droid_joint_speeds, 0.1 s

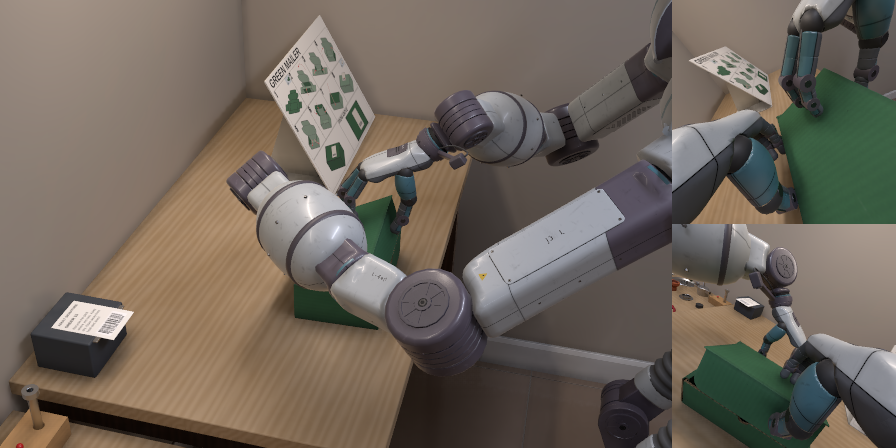R joints 51 33 -47 129 13 -85 53, 609 -27 131, 15 11 -98, 98 13 16, 61, tips 21 17 153, 30 98 155, 6 98 154. L joints 78 29 -62 80 89 -70 -43, 736 15 63, -13 -2 -99, -11 99 -1, 60, tips 21 -17 154, 30 -98 154, 6 -98 155. Torso joints 480. Base. Camera 327 1342 1028, 21 -81 -54, -97 -26 1

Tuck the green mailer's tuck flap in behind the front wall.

[-0.02, 0.00, -0.01, -0.01, -0.01, 0.02, 0.00, 0.62, 0.000, 0.000, 0.000, 0.000, 0.000, 0.000, 0.000, 0.000, 0.000, -0.02, 0.01, 0.00, 0.01, -0.01, 0.01, 0.00, 0.49, 0.000, 0.000, 0.000, 0.000, 0.000, 0.000, 0.000, 0.000, 0.000, 0.000, 0.000, 0.000, 0.00]
